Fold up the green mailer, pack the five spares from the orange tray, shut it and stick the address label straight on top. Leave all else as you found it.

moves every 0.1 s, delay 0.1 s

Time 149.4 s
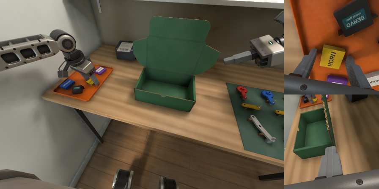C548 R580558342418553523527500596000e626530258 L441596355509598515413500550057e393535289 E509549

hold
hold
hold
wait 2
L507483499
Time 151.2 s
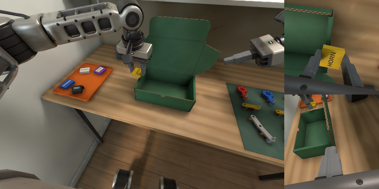C548 R580558342418553523527500596000e626530258 L502573345506599516407500536039e431527313 E509549

L564498494501495500500
L563500494501496500500
L560503495500497499500
L548513496500497499500
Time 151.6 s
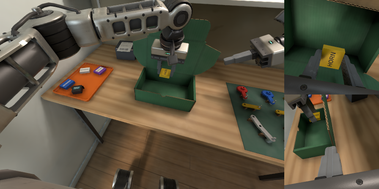C548 R580558342418553523527500596000e626530258 L534572342505599516404500529039e465525314 E509549

L533525498e532508491
L516537500501499499500
L505543501
L500540501
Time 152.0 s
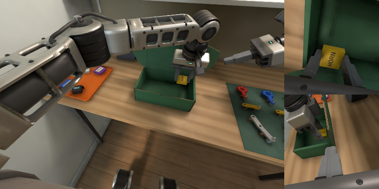C548 R580558342418553523527500596000e626530258 L546585341505598517404500526039e474532311 E509549

L499530500
L499516500
L499505500
hold
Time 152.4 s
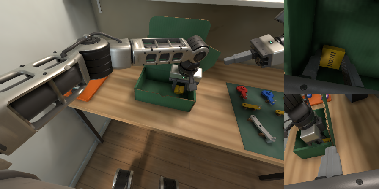C548 R580558342418553523527500596000e626530258 L546595341505598517404501526039e474536311 E509549

hold
L500500500500500501514
L500500500500500501507
hold
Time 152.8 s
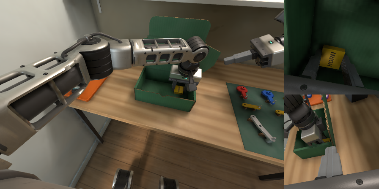C548 R580558342418553523527500596000e626530258 L546595341504598517404500526051e474536311 E509549

hold
L500486500
L500463500
L496450500500498500500e495473503
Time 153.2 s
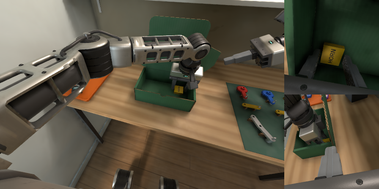C548 R580558342418553523527500596000e626530258 L546591341504598517404500526046e474535311 E509549

L488453500500494500500e490474504
L474467501499487500503e476482506
L457484501499479500500e463492509
L444496501500473500500e452497509
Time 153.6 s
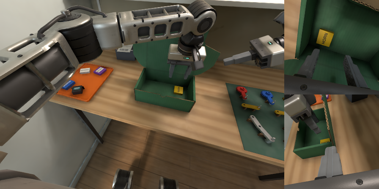C548 R580558342418553523527500596000e626530258 L535573341501598517400500508049e464525314 E509549

L438501501500470500500
L435503501499468500503
L435504501499468500500
L435505500499468501500
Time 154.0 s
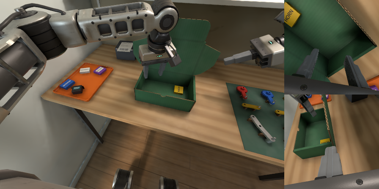C548 R580558342418553523527500596000e626530258 L511573341495598517405501467052e446525315 E509549

L436507499499468501500e450503490
L436508500500468500503e450502486
L436509500500468500500e453504483
L437511499499469501500e455507480
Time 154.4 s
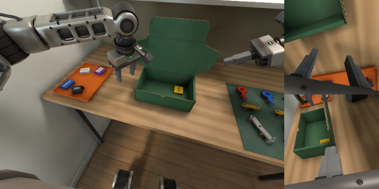C548 R580558342418553523527500596000e626530258 L483576341488598513431501427055e424527311 E509549

L438511499499469501500e458505477
L438510499499469500504
L438510499500469500500
L438511500500469501500
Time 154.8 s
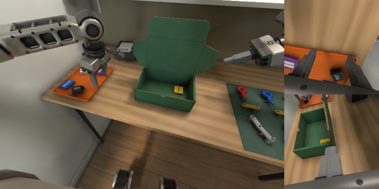C548 R580558342418553523527500596000e626530258 L455581340484599505472500404059e405529301 E509549

L438511500500469501500
L452507499500476500500
L478503499500489500500
L496500500500498501503
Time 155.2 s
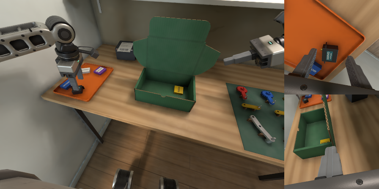C548 R580558342418553523527500596000e627530258 L433585339484599498512500401059e393531289 E509549

L501500501500500501500
hold
hold
hold
L498500500500516500500
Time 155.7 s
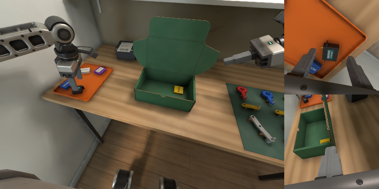C548 R580558342418553523527500596000e626530258 L432585340483598498512500401062e392531288 E509549

L496500500500532500500e493496492
L495500500500538500500
L495500501500539500500
L496500501500538500500
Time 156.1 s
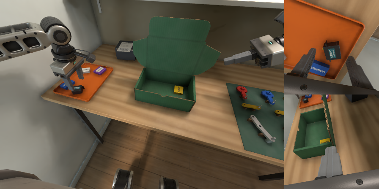C548 R580558342418553523527500596000e626530258 L431585340483598505474500403062e390530285 E509549

L496500500500538500500
L496500500500538500500
L496500500500538500500
L496500500500538500500
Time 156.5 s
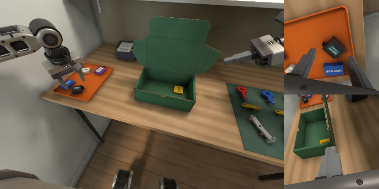C548 R580558342418553523527500596000e626530258 L429585340490598514421500439062e385531278 E509549

L497500499500536500500
L498500499500522500500
hold
L500500501500501500500
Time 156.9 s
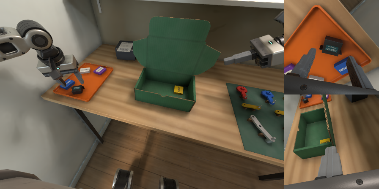C548 R580558342418553523527500596000e626530258 L428585340496598517403500475062e384531275 E509549

hold
hold
L501500500500485500500e502496506
L502500501500470500500
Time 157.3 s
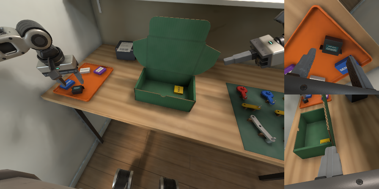C548 R580558342418553523527500596000e626530258 L428585340496598517403501476062e384531275 E509549

L502499502500465500500
L502500501499465500500
L502500501500465500500
L503500501500465500500
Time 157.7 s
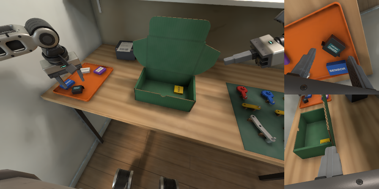C548 R580558342418553523527500596000e626530258 L429584340488599512430500429062e387530281 E509549

L503500501500465500500
L503500501500465500500
L503501500500465500500
L504500500500465500500e508497511
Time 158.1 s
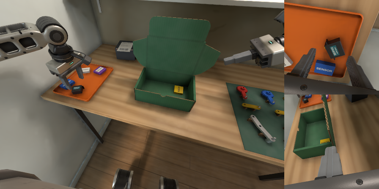C548 R580558342418553523527500596000e626530258 L430584341484598505469500405062e390531285 E509549

L504500501500465500500
L503500501500467500500
L502500500500480500500
L501500500500493500500
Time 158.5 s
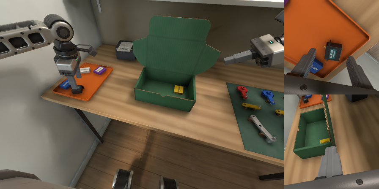C548 R580558342418553523527500596000e626530258 L431584341483598496521500402062e393530289 E509549

hold
hold
L498509499500506500495
L496518499500510500500
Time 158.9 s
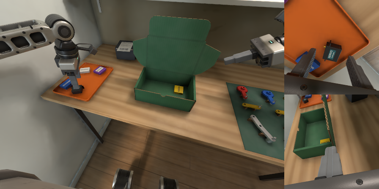C548 R580558342418553523527500596000e626530258 L432584341483598495527500404062e393530289 E509549

L495519499500507500500
L497515499
L498514499500501500500
L498513500
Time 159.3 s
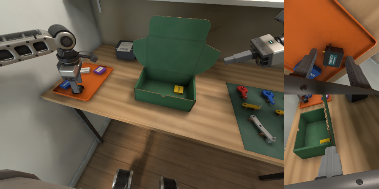C548 R580558342418553523527500596000e626530258 L430592341483598497518500402057e392533288 E509549

L498508500
hold
hold
L500499500500500500460
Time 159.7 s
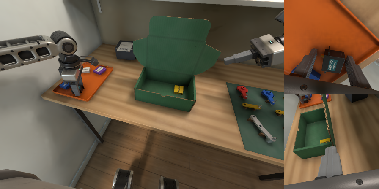C548 R580558342418553523527500596000e626530258 L429595340483598497517500402057e392534288 E509549

hold
hold
hold
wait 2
L507484501500504500500
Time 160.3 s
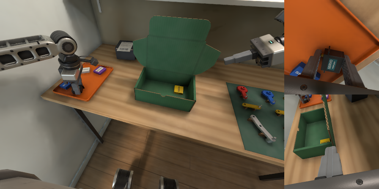C548 R580558342418553523527500596000e626530258 L429595340483598497517500402041e392534288 E509549

L516470501500509500500
L533471501500518500500
L547480501500527500500e520493521
L556485502500532500500e527493526
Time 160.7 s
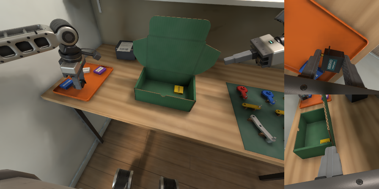C548 R580558342418553523527500596000e626530258 L440585341483599500497500400041e397531294 E509549

L559486502500534500500e531492527
L561488502500535500500
L562487502500536499500
L562487502500535499500
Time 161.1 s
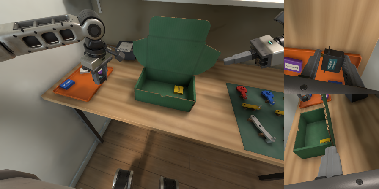C548 R580558342418553523527500596000e626530258 L466579342485598509447500415041e412528305 E509549

L561488502500535500500
L562490502500535500500e545492517
L563492501501535499500e544491513
L563494500501535499500
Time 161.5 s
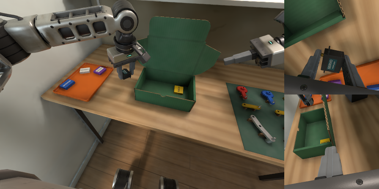C548 R580558342418553523527500596000e626531258 L493574343492599515411500454041e432525313 E509549

L562496499500536500500
L561498500500535500500
L557502499500532499500
L544513499500524499500
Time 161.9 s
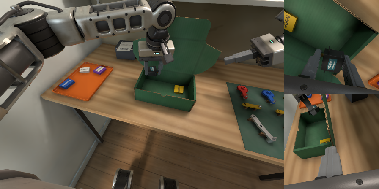C548 R580557342418553523527500596000e626530258 L517572343499599517400499500041e448524315 E509549

L529526500501516499500
L514538501501508499500e509516499
L503542500
L499537500500500500500
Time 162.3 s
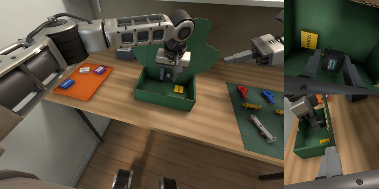C548 R580558342418553523527500596000e626530258 L531585343505598517404500526041e459532315 E509549

L499528500
L500515500
hold
hold
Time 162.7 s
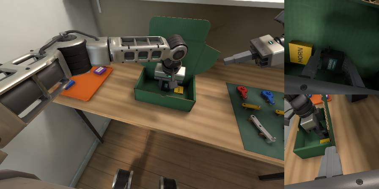C548 R580558342418553523527500596000e626530258 L531596343505598517404500526041e459537314 E509549

hold
L499500500500500500514
L500500500500500500507
L500500500
hold
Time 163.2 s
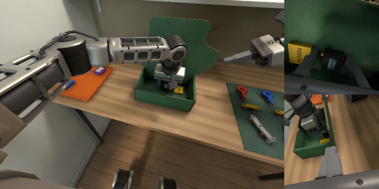C548 R580558342418553523527500596000e626530258 L531595343505598517403500526055e459536314 E509549

hold
hold
L500485500
L500460500
L494447502
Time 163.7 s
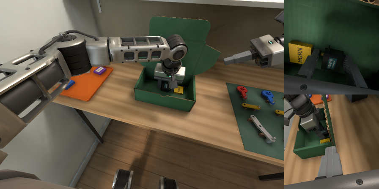C548 R580558342418553523527500596000e626530258 L531593343505598517403500526048e459535314 E509549

Re500501500 L484453505500501500500e486474502
L469470509500502500504
L452487514500503500500
L441499517499503500504
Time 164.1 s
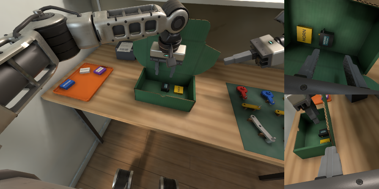C548 R580558342418553523527500596000e626531258 L521573346505598517404500528052e446526315 E509549

L437504519499503500500
L436506520500504501503e448503489
L436507521500504501500e452502486
Re500498501 L438509523500503500503e459505486
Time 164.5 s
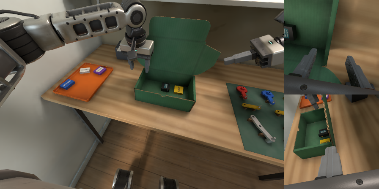C548 R580558342418553523527500596000e626531258 L493575354506598517406500534058e424528311 E509549

L439512525500503500500e465506485
L439512527500503501503e472505486
L439513527500503501500e477506487
L440513527500504500503e480505487
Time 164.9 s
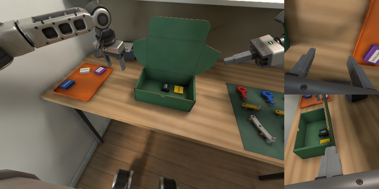C548 R580558342418553523527500596000e626530258 L470579363507598516407500538064e413530306 E509549

L440512527500504500500
L453509520
L478505509501501501500
hold
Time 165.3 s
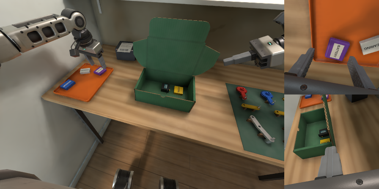C548 R580559342418553523527500596000e626530258 L445585374508599515409501542067e407533302 E509549

L501500500
L500500500500500500500
hold
hold
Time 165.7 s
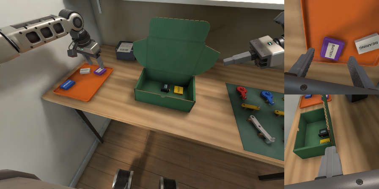C548 R580559342418553523527500596000e626530258 L444585374507598516409500543067e407533302 E509549

L502511503500502500500
L502523506500503500500
L502526505500503500500
L502521504
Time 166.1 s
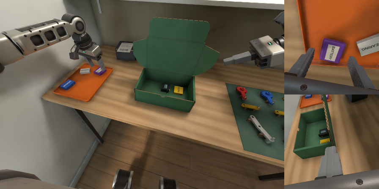C548 R580559342418553523527500596000e626530258 L444592376508598515411500545067e409536303 E509549

L501512502
hold
L500500500
L500500500500500500465
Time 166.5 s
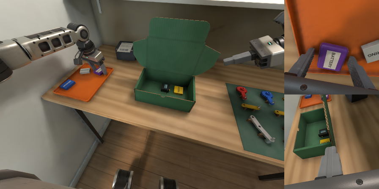C548 R580559342418553523527500596000e626530258 L445596377508598516411500546067e410537303 E509549

hold
hold
hold
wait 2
L507483497500499500500
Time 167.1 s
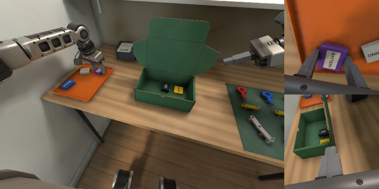C548 R580559342418553523527500596000e626530258 L445596377508598516411500546049e410537303 E509549

L516469492
L531468485500497500500e501485502
L544478478499496500500e507489505
L552483474499496500500e511491507
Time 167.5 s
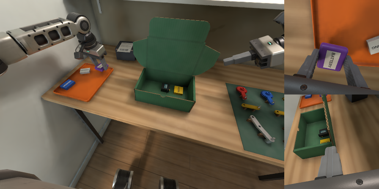C548 R580558342418553523527500596000e626530258 L452586373508598516410500544049e409533303 E509549

L555485472500495500500
L556486471500495500500
L556485472500495499500
L557486473500495499500
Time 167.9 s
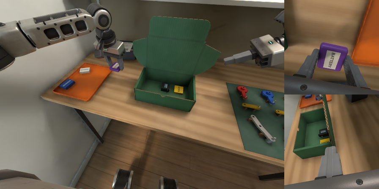C548 R580558342418553523527500596000e626530258 L479578360506598517407500536049e419529309 E509549

Re501500500 L558488476499495500500e538491514
L559491481499496500500e545491513
L557496486500496500500e547495510
L546508492500496499500e539501506
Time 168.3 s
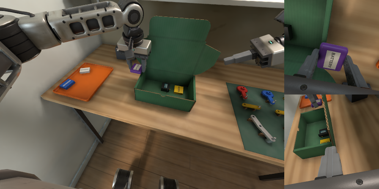C548 R580558342418553523526500596000e626530258 L504574351505599516405500530049e438526314 E509549

L532522496500497499500e527509503
L516535499
L505542500
L500539500
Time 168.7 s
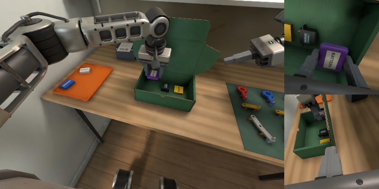C548 R580558342418553523527500596000e626530258 L516582349505599516403500526049e446530315 E509549

L500529500
L500515500
L499505500
hold
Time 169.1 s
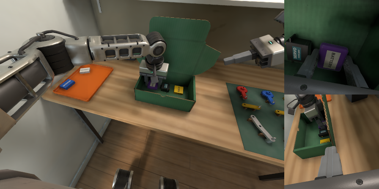C548 R580558342418553523527500596000e626530258 L516595349505598517404500526049e446537315 E509549

hold
L500500500500500500514
L500500500500500500507
L500496500
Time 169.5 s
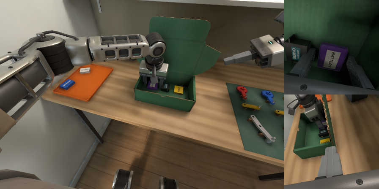C548 R580558342418553523527500596000e626530258 L516596349505598517404500526063e446537315 E509549

L500476500
L499455500
L493450500501497501500e494473501
L484459500502493502503e488475499
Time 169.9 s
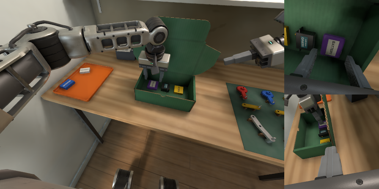C548 R580558342418553523527500596000e626530258 L515580349504598517403500525056e445529315 E509549

L467476501504486502500
L451492501505480503504
L442501502506476503500
L439505501507474504500
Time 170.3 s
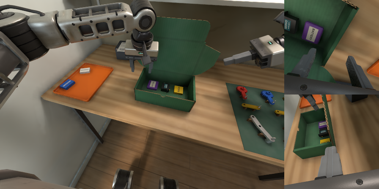C548 R580558342418553523527500596000e626530258 L496574349495597525400495497061e431526313 E509549

L437508500507474504500e459499486
L437508500507474504505
L437508499508474504500
L437510498507474504500
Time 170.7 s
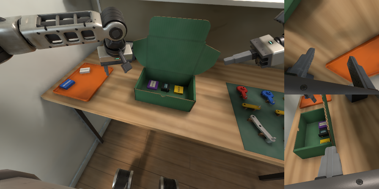C548 R580558342418553523527500596000e626530258 L472577349480593530408493462066e417526308 E509549

L437510498507474504500
L437510498507473504505e471503479
L437510498507473504500e473502479
L438509498507474504500e476504478
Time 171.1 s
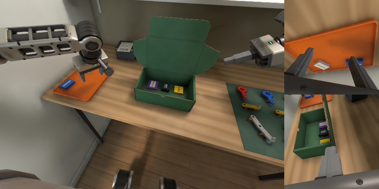C548 R580558342418553523527500596000e626530258 L440582348461588528434495425071e400529296 E509549

L438510497507474504500e478504478
L442509497507476504500
L464505498505485503500
L488502499502495501503
